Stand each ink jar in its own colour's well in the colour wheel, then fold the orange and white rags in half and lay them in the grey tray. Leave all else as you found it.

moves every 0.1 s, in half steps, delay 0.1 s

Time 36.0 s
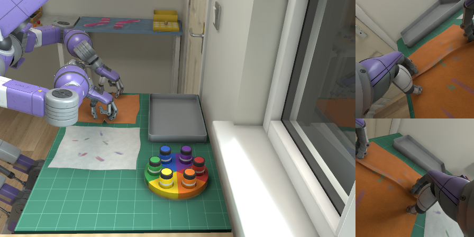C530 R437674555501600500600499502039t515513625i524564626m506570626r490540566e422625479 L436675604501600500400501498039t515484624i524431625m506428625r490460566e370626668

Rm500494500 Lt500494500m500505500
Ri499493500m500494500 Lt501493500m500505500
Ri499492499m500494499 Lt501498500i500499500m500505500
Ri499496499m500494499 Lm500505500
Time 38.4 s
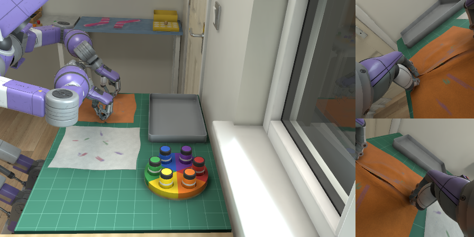C530 R437675555501600500600499502000t515535622i522543623m504540622r490542558e422625479 L436675604501600500400501498000t517462622i523444624m506450624r490458556e370626668

hold
Rr500501499 Lm499509496
Lt499488496i499505498m498509496
Rt501510497
L498504499
R500500500 Lm499509496
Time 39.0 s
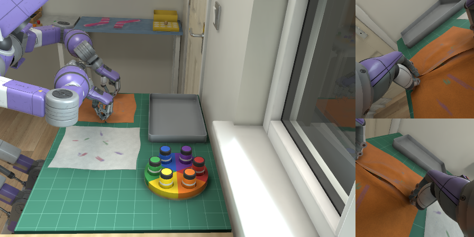C530 R437675555501600500600499502000t515535622i523543623m504540622r490543556e422625479 L436675604501600500400501498000t518462623i523445624m506451625r490457556e370626668

R500498500 L498502501
hold
R502494501 L500498500i499505498m499510495
R502490501t501510497 L500492500t499487496
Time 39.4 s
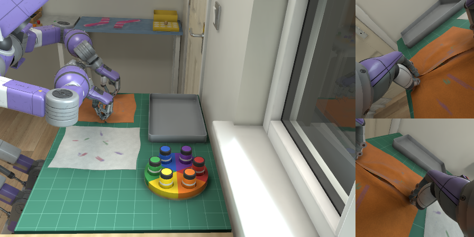C530 R437675555501600500600499502000t515536622i523543623m504540622r490543556e422625479 L436674604501600500400501498000t518462623i523445624m506452626r490457556e370626668

R504478501 L502480501
R504466501 L506466500i499505499
R506458502 L508456500t498486495i499506499
R504456499t501510497 L506454500
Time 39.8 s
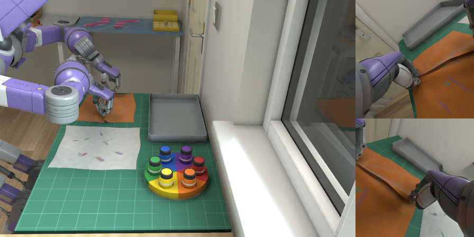C530 R438669555501600500600499502000t515536622i523543623m504541622r490543556e422622479 L437669604501600500400501498000t518462623i523446624m508452626r490457556e370625668

R504466499 L504468501i499506498
L502484501
R500498500t501506498i499501499m501504500r500501499 Lt499485495
Rt500497501i500505501m502508502
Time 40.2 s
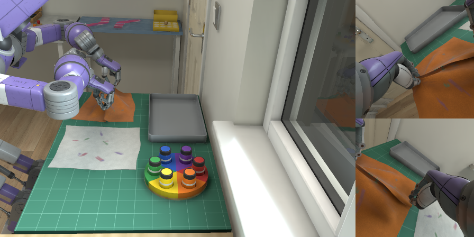C530 R439663555501600500600499502000t515536623i523544623m504541622r490543556e422618479 L437663604501600500400501498000t518462624i523447625m508452626r490457556e371623668

Rr500500501
Ri500502501r500499503 Li499506498
Rt500502499i500499500m500499500r500498504
Rt500500501i501502501m500502501r500497508
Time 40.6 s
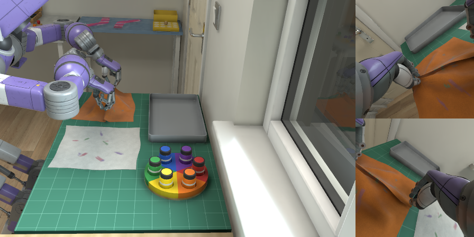C530 R438664555501600500600499502000t515534623i523549625m506548624r490543557e422618479 L437663604501600500400501498000t519462624i523447625m508452626r490457556e372623668

Rt500503501r500498508 Li498507497
Ri501505501m500508501
R491504508500502500500t500496500i501514501m500514500r500500503 L495500503500502500500
R480508519500506500500t500489500i500516501m500518500e507496531 L490500507500506500500
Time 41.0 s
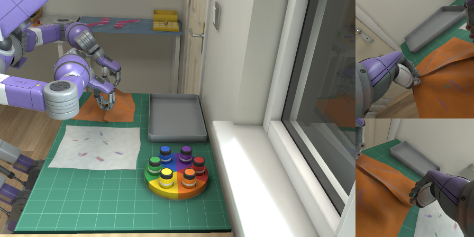C530 R438664555501600500600499502001t515536624i524551625m506553625r490540565e422618479 L437664604501600500400501498000t518462624i523447625m508452626r490457556e372623668

R480512519500506500500t500484500i501519500m500519501e507488527 L491504508498506499500
R489512509t500484500i499517499m500517500e503486518 L494510505
R498512501i499512499m500510500e501492504 L498514499
R501514498m500505500 L500516500
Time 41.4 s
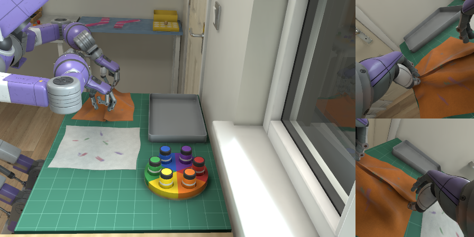C530 R435666558501600500600499499040t515520624i524573625m506575625r490540566e423617484 L436665605501600500400501501000t518462624i523447625m508452626r490457556e368623669

R502512501 L502512501
R500512500 L500512500
R500510500 L500510500
R500510500 L500510500
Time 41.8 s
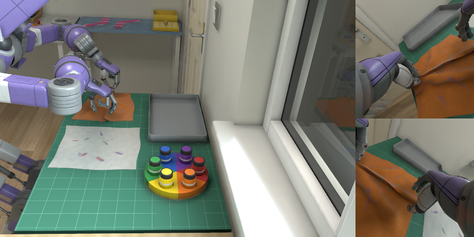C530 R435669558501600500600499499047t515516624i523577625m506578625r490540566e423617484 L436668605501600500400501501000t518462624i523447625m508452626r490457556e368624669

R500512500 L500510500
R500512500 L500512500
R500516500 L500516500
R500518500 L500520500
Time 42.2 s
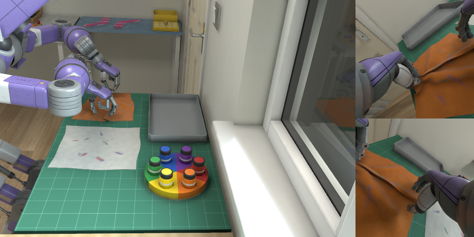C530 R435671558501600500600499499047t515516624i523577625m506578625r490540566e423619484 L436670605501600499400501501000t519462624i523447625m508452626r490457556e368625669

R500518500 L500518500
R500514500 L500514500
R500508500 L500508500
hold
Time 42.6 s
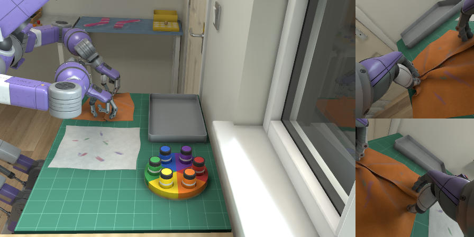C530 R435674558501600500600499499047t515516624i523577625m506578625r490540566e423621484 L436673605501600500400501501000t519462624i523447625m508452626r490457556e368626669

hold
R500502500t500504500i500497500m500496500
Rt500505500i500496500m500495500
Ri500496500
Rt500505500i500496500m500495500
Rt500505500i500496500m500495500
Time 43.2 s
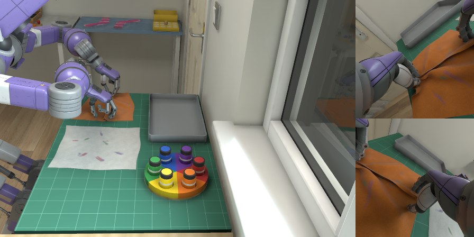C530 R435674558501600500600499499041t515517624i523574625m506574625r490540566e423621484 L436673605501600499400501501000t519462624i523447625m508452626r490457556e368626669

Ri500496500m500495500
Rt500505500i500496500m500495500
Rt500506500i500496500m500495500
Ri500496500m500495500
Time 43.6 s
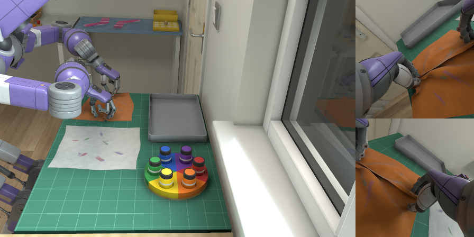C530 R435674558501600500600499499036t515518625i523569625m506569626r490540566e423621484 L436673605501600499400501501000t519462624i523447625m508452626r490457556e368626669

Rt500502500i500496501m500494500
Ri500496500m500494499
Ri500495500m500494500
Ri500494500m500494500
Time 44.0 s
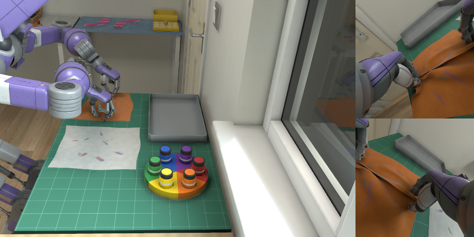C530 R435674558501600500600499499030t515519625i523564626m506563626r490540566e423621484 L436673605501600499400501501000t519462624i523447625m508452626r490457556e368626669

Ri500495500m500495500
Ri500494500m500494500
Ri500494499m500494499
Ri500494500m500494500
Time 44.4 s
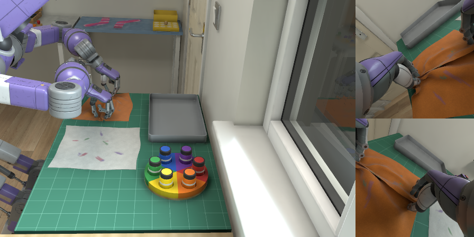C530 R435674558501600500600499499024t515518625i523558626m506557626r490540566e423621484 L436673605501600499400501501000t519462624i523447625m508452626r490457556e368626669

Ri500495500m500494499
Ri500495500m500494500
Ri500494499m500494499
Rt500508499i500498499m500498499
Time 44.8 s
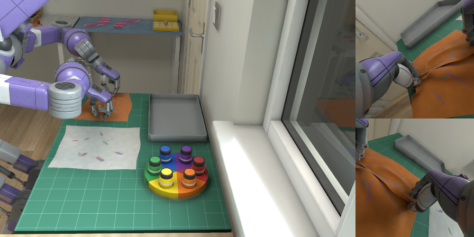C530 R435674558501600500600499499018t515519625i524552626m506552626r490540566e423621484 L436673605501600500400501501000t519462624i523447625m508452626r490457556e368626669

Rt501515497i499496498m499495497r500500498
Rt501522495i498494497m499493496r500500497
Rt502522495i498495498m499492496
Ri499497499m499493497r500500497
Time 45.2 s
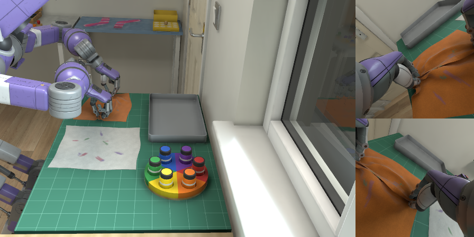C530 R435675558501600500600499499001t515529623i522543623m506547624r490540564e423621484 L436673605501600499400501501000t519462624i523447625m508452626r490457556e368626669

Rt502516496i499496498m500494498r500500497
hold
Rt501516495r500500497
hold
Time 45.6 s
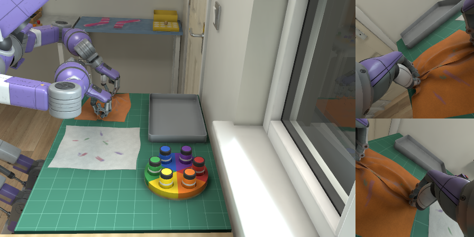C530 R435674558501600500600499499000t515531623i523544624m507544624r490540561e423621484 L436673605501600500400501501000t519462624i523447625m508452626r490457556e368626669

Rr500501497
hold
Rr500501498
Rr500501498
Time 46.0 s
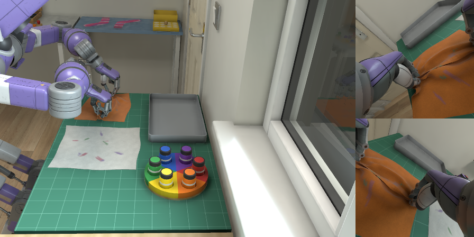C530 R435674558501600500600499499000t515531623i523544624m507544624r490541558e423621484 L436673605501600500400501501000t519462624i523447625m508452626r490457556e368626669

hold
Rr500501499 L502500501
R502500501r500501500 L502498501
R502494501r500501500 L502492501
R504486499m498494497 L502482501
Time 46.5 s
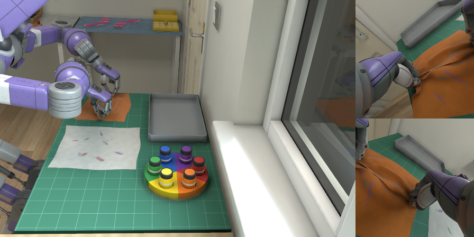C530 R435674558501600500600499499000t515532623i523544624m507544624r490543556e423621484 L436673605501600500400501501000t519462624i523447625m508452626r490457556e368626669

R506470500 L504470499e507484498
R506458500 L506460500
R504456499 L506456500
R504460499 L504460499
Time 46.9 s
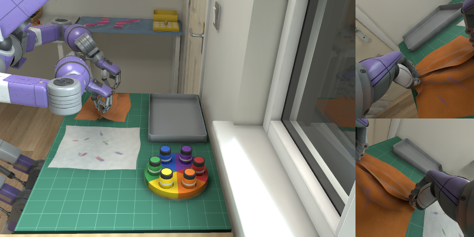C530 R436667558501600500600499499000t515532623i523545624m505544624r490543556e423617484 L437666605501600500400501501000t519462624i523447625m508452626r490457556e369623669

L502478501
R502494501 L502494501
hold
hold
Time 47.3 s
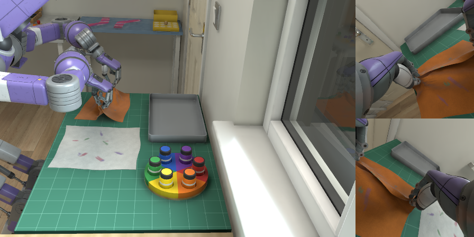C530 R437663558501600500600499499000t515532623i523545624m505544624r490543556e423614483 L437662605501600500400501501000t519462624i523447625m508452626r490457556e369622669

hold
hold
R512488495 L512492495501500498500
R527472487499500498500 L526480491
R550454477499498496500 L547460483501498496500
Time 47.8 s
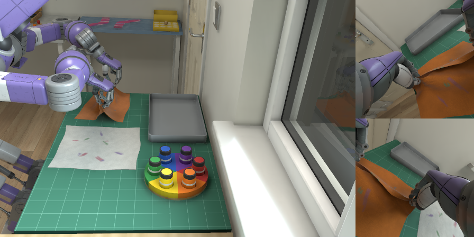C530 R438661557502600500600498499000t515532623i523545624m505544624r490543556e423614483 L439661605502600500400502501000t519462624i523447625m508452626r490457556e370622668

R567440472500498494500 L563444477502498494500
R579432467500498494500 L575432472500498494500
R581430465500496494500 L577430471500496494500e569474458
R580432467500496492500 L576430470500496492500e563468456
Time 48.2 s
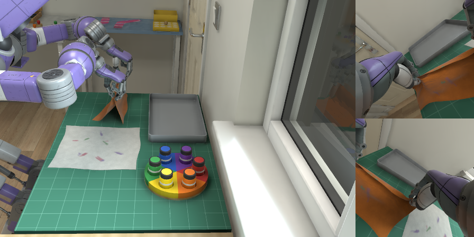C530 R453649551505600500600495501000t515532623i523545624m505544624r490543556e421608476 L453649600505600500400505500000t519462624i523447625m508452626r490457556e382620662

R585432467500498492500 L579430471500498492500
R588446470501498490500 L583446472501498490500
R595456474501498488500 L591458475500498487500
R600472477501498484500 L599474477501498482500
